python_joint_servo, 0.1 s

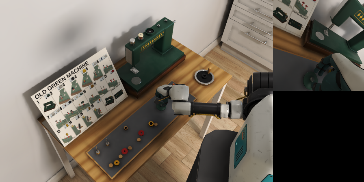R joints -18 26 101 -9 -63 65, 332 -436 55, 0 0 -100, 64 -77 0, 22, tips 15 28 125, 24 65 125, 6 65 126, -10 41 66, -21 39 60. Torso joints 427. Base. Camera 261 391 1222, 15 -59 -80, -97 -24 0
arm.servo_j([-0.307, 0.447, 1.762, -0.158, -1.099, 1.142])
arm.gripper.move(0.022)
arm.move_thumb(0.015, 0.028, 0.125)
arm.move_index(0.024, 0.065, 0.125)
arm.move_middle(0.006, 0.065, 0.126)
arm.move_ring(-0.010, 0.041, 0.066)
arm.move_little(-0.021, 0.039, 0.060)
torso.move(0.427)
base.move(0.000, 0.000, 0.000)

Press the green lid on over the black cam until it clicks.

arm.servo_j([-0.296, 0.427, 1.720, -0.176, -1.066, 1.139])
arm.gripper.move(0.021)
arm.move_index(0.024, 0.065, 0.126)
arm.move_middle(0.006, 0.065, 0.125)
arm.move_ring(-0.010, 0.041, 0.067)
arm.move_little(-0.021, 0.039, 0.059)
